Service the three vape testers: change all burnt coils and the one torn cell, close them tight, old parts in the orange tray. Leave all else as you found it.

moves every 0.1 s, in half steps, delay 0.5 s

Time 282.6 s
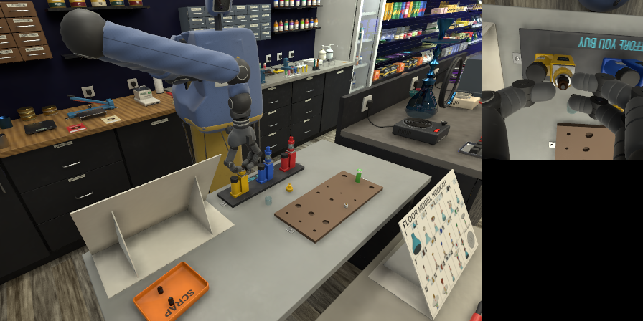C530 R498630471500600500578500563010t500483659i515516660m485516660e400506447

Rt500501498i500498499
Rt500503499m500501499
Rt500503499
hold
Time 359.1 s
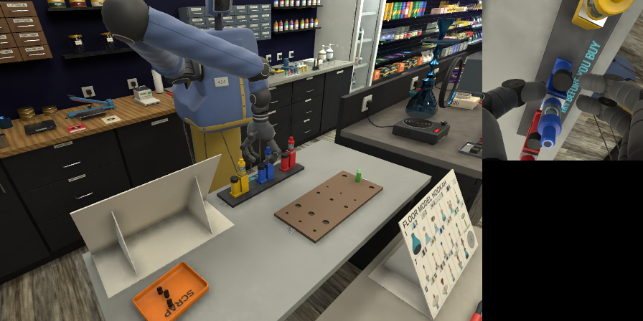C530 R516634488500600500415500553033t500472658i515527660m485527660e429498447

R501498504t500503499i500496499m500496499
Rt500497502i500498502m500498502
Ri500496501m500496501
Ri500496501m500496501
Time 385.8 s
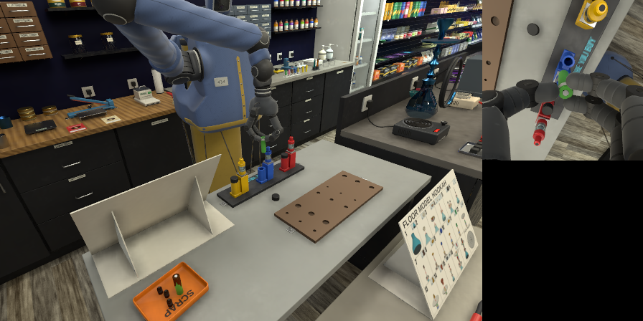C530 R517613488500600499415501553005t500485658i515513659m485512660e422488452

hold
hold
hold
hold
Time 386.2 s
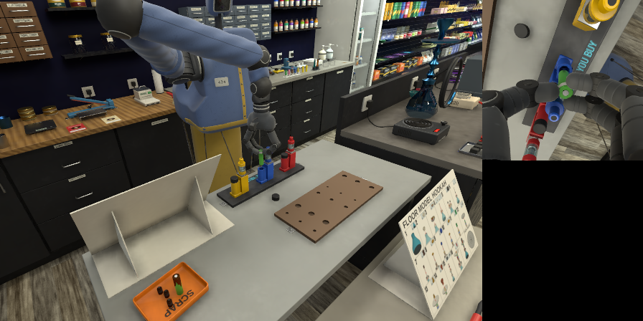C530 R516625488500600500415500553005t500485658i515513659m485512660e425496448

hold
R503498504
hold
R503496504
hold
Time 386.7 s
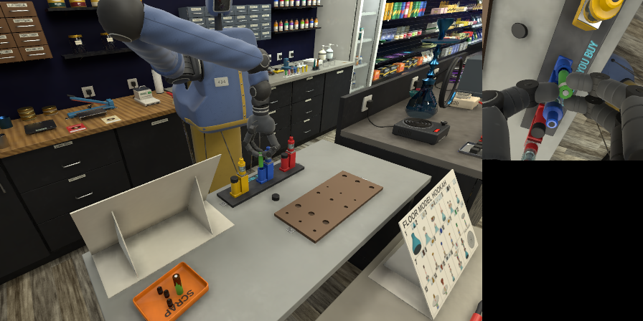C530 R516625488500600500415500553005t500485658i515513659m485512660e426496448

hold
hold
R498506502
R496514501502502500500
R498516502
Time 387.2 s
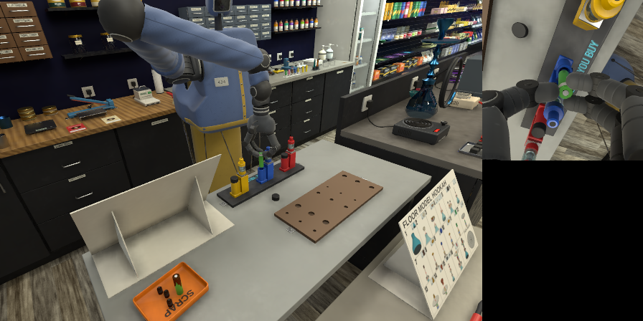C530 R517625488500600500415500553005t500485658i515513659m485512660e426496448

R500516502500500500500
R503530504
R503542504
R502544502
R502538502e507528491
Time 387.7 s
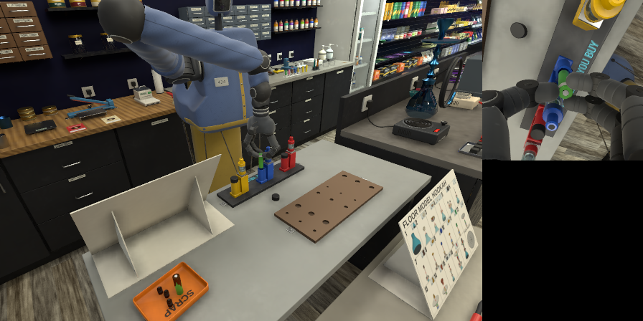C530 R516628488500600501416500554005t500485658i515513659m485512660e426499447

R501526504e505518495
R501516504t500503499
R500506502
hold
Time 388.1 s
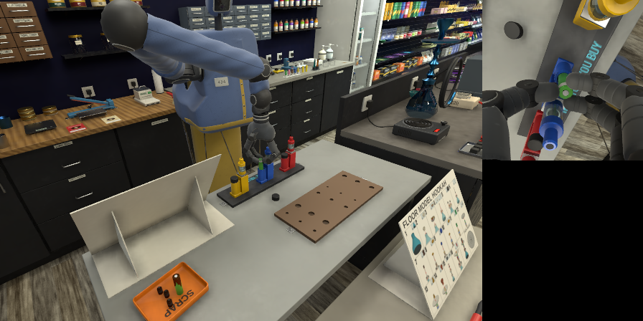C530 R516636488500600500415500553005t500485658i515513659m485512660e428505445

Ri500497498
hold
Ri500497499m500497499
Rt500501500i500499500m500499500
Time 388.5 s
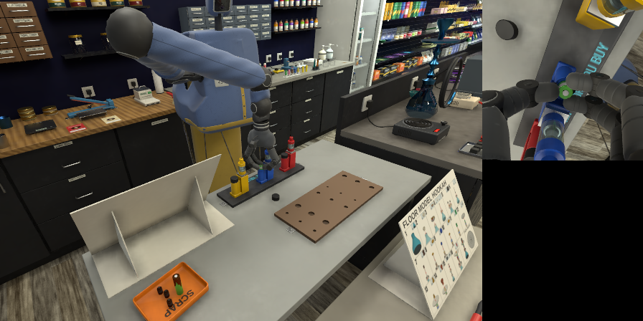C530 R516641488500600500415500553005t500485658i515513659m485512660e430507444

Rt500499500i500501500m500501500
Rt500497500i500502500m500502500
Rt500496500i500504500m500504500
Rt500495500i500505500m500505500
Rt500492501i500509501m500510501
Rt500491502i500509501m500511501
Rt500496501i500509501m500510501
Ri500506501m500508501
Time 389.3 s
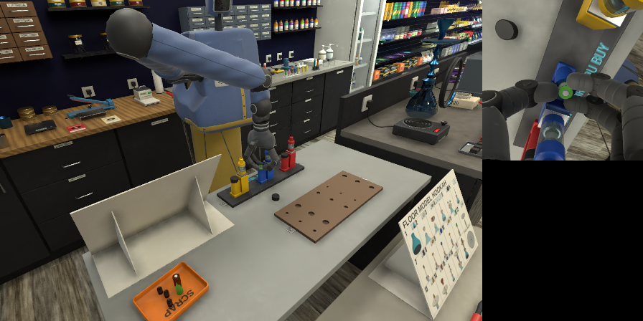C530 R516641488500600500415500553010t500482657i515515659m485514659e430507444

Ri500500501m500505501
R501498504t500501500i500497500m500498500
Rt500501500m500496500
hold
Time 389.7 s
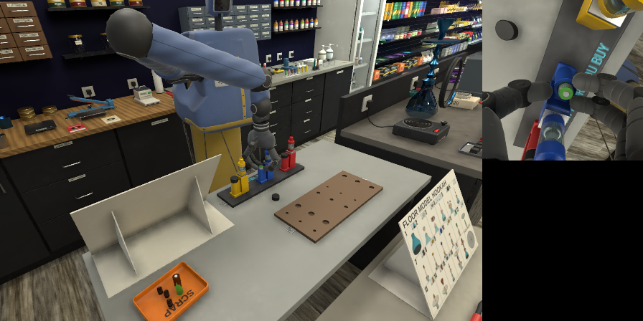C530 R516641488500600500415500553026t500474659i515524660m485523659e430507444

hold
R502484502m500499500
R502470502t500495500i500505500m500505500
R502458500t500494500i500506500
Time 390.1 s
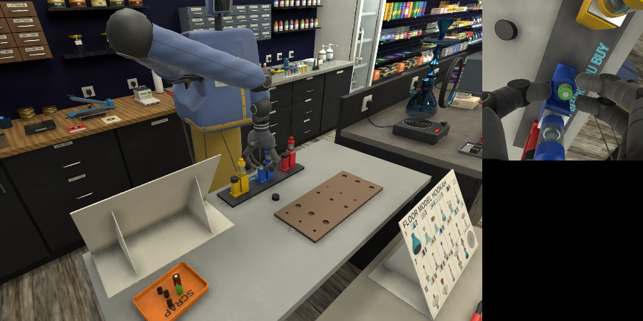C530 R516641488500600500415500553026t500476659i515523660m485524660e430507444

R505454491i500505500
R513462471e485478507
R524476453e490486504
R533488433e498500500
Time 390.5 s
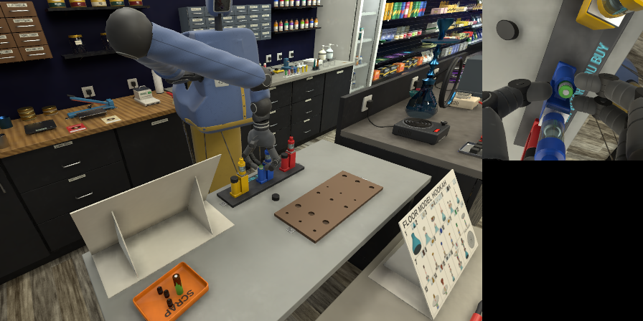C530 R517638488500600500415500553026t500475659i515523660m485524660e429506445

R537496420e502508498
R535502423e508510497
R531508436
R523526455
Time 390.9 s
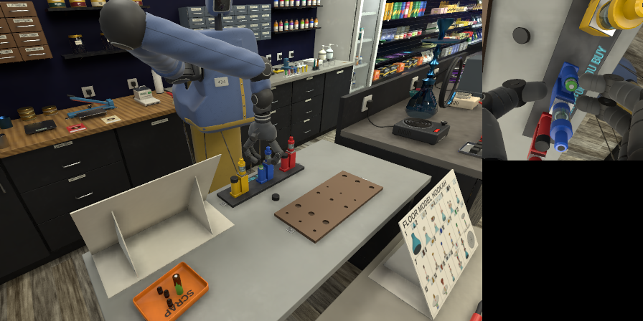C530 R519630481500600500415500553036t500470659i515528660m485528660e427501446

R512546476
R505564491
R500574500e514548485
R499566504
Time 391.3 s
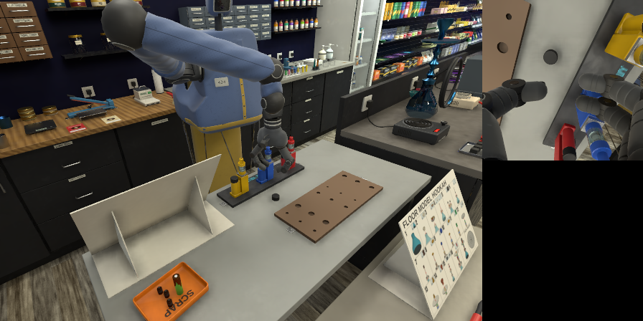C530 R527632463500600501415499553036t500470659i515528660m485528660e429502446

R501548504
R501524504
hold
hold
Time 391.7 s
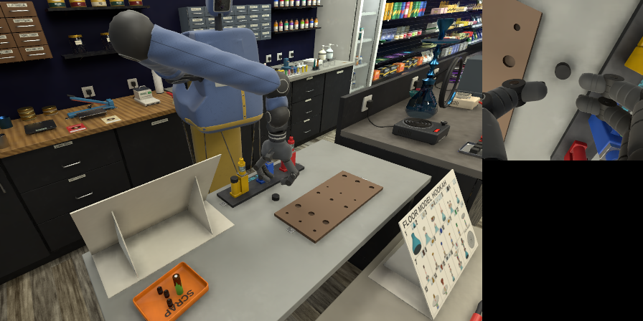C530 R528644461500600501415499553036t500470659i515528660m485528660e432511443

hold
R503514504t500505500i500496500m500496500
R505528503t500504499i500498499m500498499
R503528504t500504500i500497500m500497500
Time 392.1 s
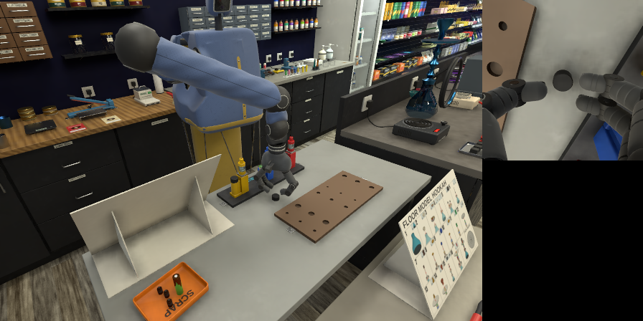C530 R528651461500600500415500553036t500470659i515528660m485528660e433515442

R502518502t500502499i500499499
R500508502t500504498i500496499m500497499
Rt500499500i500499500m500499500
Rt500501499i500497499m500497499
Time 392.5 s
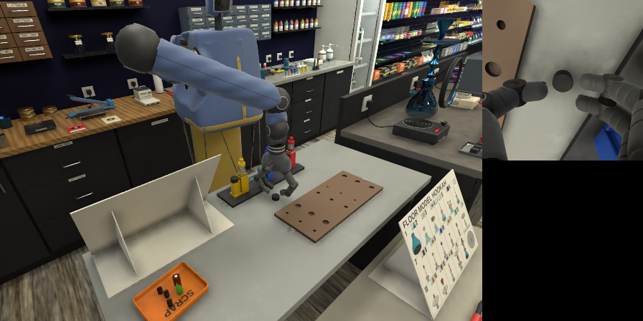C530 R528655461500600500415500553030t500473658i515526660m485526660e435518442

Rt500502502i500496501m500496501
hold
Rt500503501i500496501m500496501
Rt500504500i500495500m500495500
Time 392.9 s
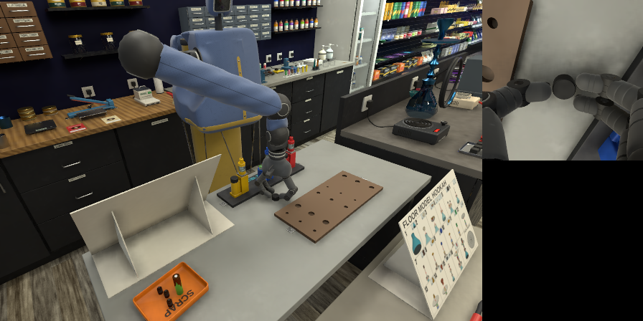C530 R528657461500600500415500553026t500475657i515524659m485524659e435519441

Rt500499500i500498500m500499500
Rt500502498i500498498m500498498
Rt500505496i500496497m500495497
Rt500507496i500495497m500495497
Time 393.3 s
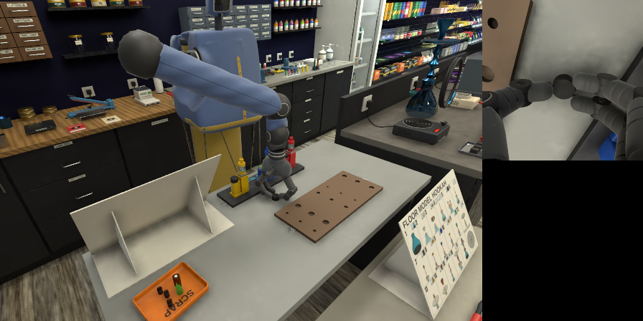C530 R528657461500600500415500553020t500478659i515520660m485521660e435519441

R501498504m500494497
Rt500507497i500494498m500493497
hold
Rt500508497
R500496502
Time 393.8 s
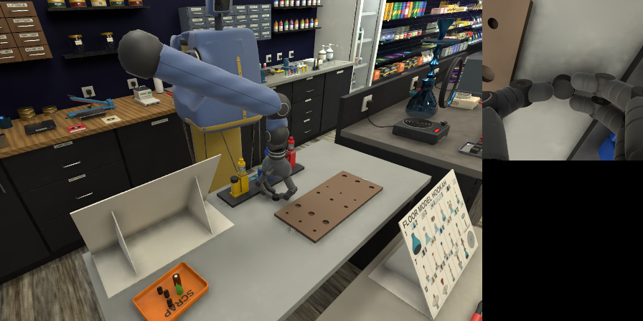C530 R528657461500600500415500553019t500478658i515519660m485520660e435519441

R500486502i500494497
R500472502t500508496m500492496
R501454504e493470507
R500440510
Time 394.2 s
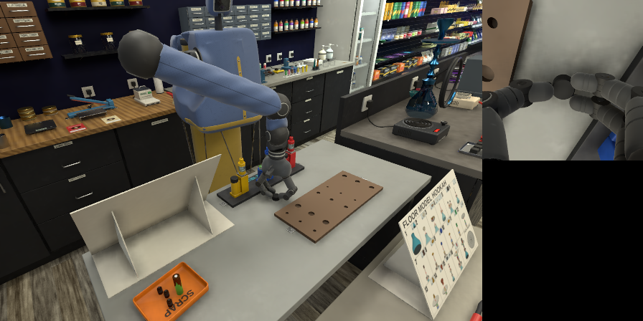C530 R528657461500600500415500553019t500478658i515519660m485520660e435519441

R495430519
R487426531
R480432546
R474442559e478462512
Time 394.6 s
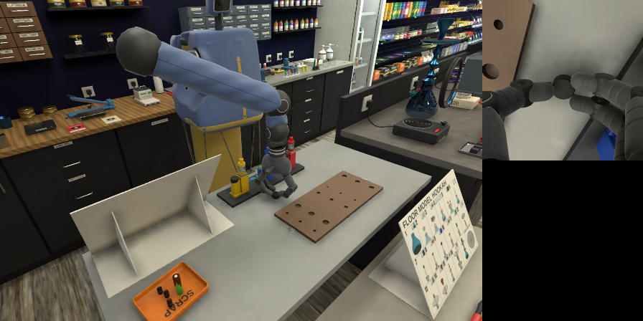C530 R528650462500600500415500553019t500478659i515519660m485520660e434516442

R468454573e482466511
R467464581e485476509
R470476574e489486504
R476486559e494494503
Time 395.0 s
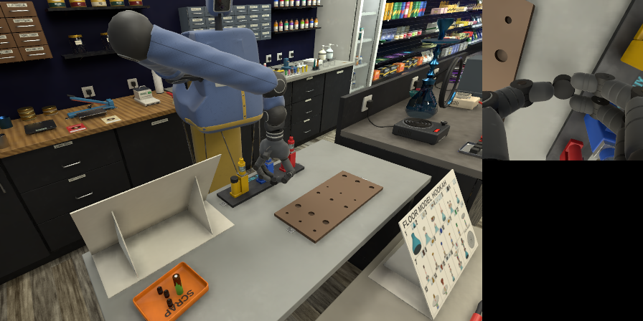C530 R525636469501600500415501553019t500478659i515519660m485520660e429506444

R485502539
R494514521
R499512508
hold
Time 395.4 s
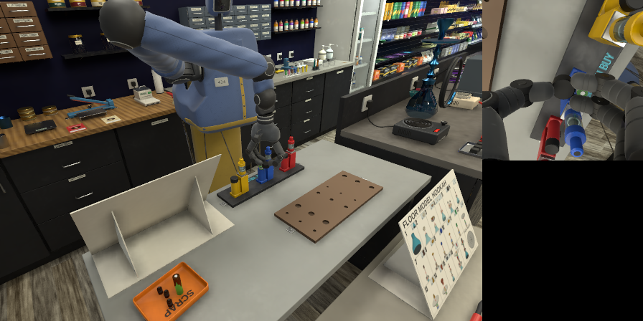C530 R518629483501600499415501553019t500478659i515519660m485520660e426500447

R501498504500498500500
hold
hold
R502510502
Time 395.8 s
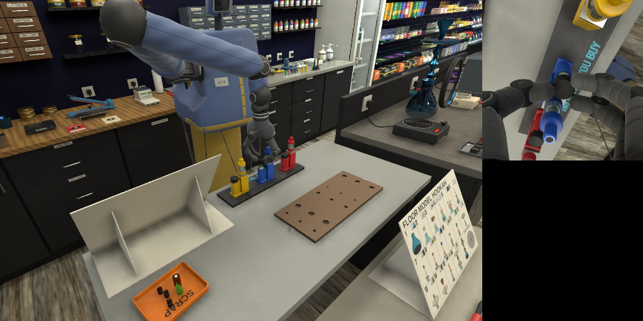C530 R516631488500600500415500553019t500478659i515519660m485520660e427501446

R502524502500502500500
R502524502
R500516502
R500510502
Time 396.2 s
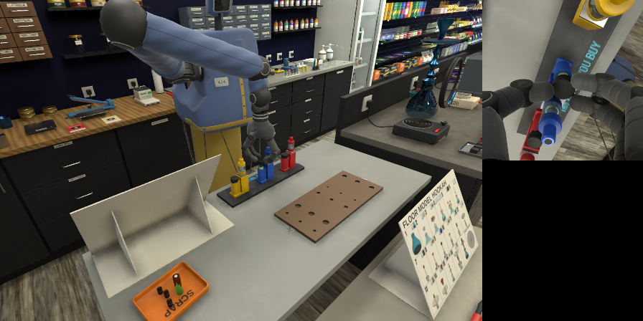C530 R516631488500600500415500553019t500478659i515519660m485520660e427501446

R501510504
R501510504
R500512502
R500512502
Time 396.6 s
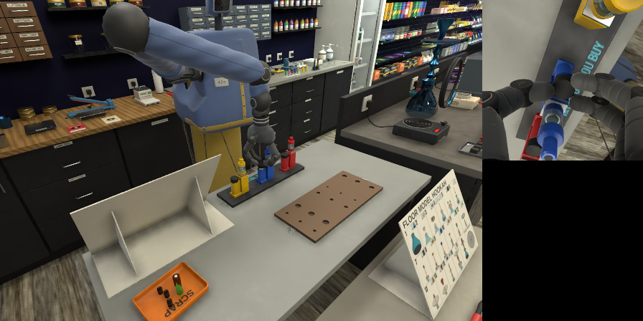C530 R516636488500600500415500553019t500478659i515519660m485520660e428505445

R501514504
hold
hold
R501506504
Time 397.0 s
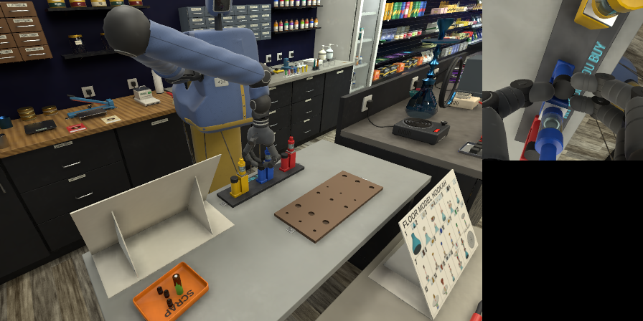C530 R516637488500600500415500553019t500479658i515519660m485521660e428506445

R501502504e500498502
R501496504
R501492504
R501492504
R501492504
hold
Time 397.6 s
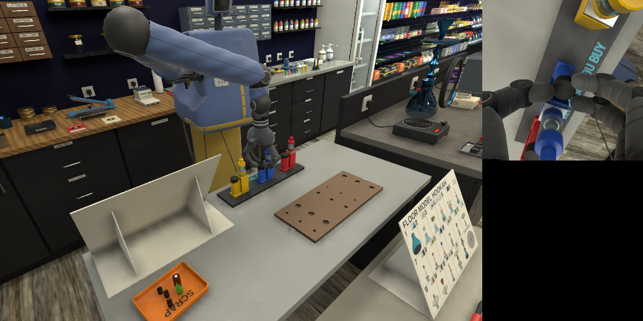C530 R516638488500600500415500553019t500479657i515519659m485521660e428505445

hold
R503496504
Rt500506497i500495497m500494497
Rt500502499i500498499m500498499
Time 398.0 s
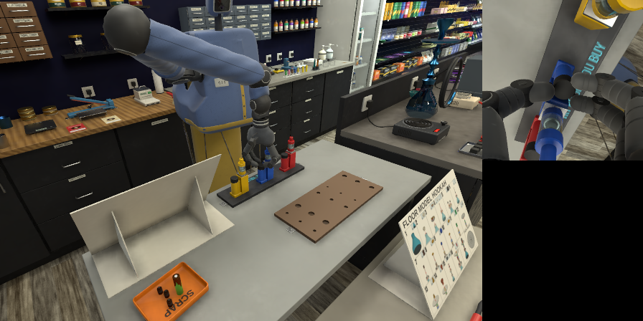C530 R516637488500600500415500553019t500479658i515519660m485520661e428505445

Rt500499500i500501500m500501500
Rt500497500i500502500m500502500
Rt500496500i500504500m500504500
R500498502t500495500i500505500m500505500
Rt500493500i500509499m500507499
Rt500495500i500507499
Ri500504500
Rm500501500
R501498504
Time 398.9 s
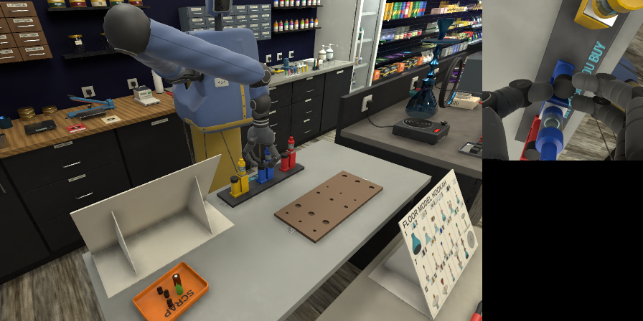C530 R516637488500600500415500553024t500476658i515522661m485523661e429505445

hold
hold
hold
R500484502t500493502i500508503m500508503
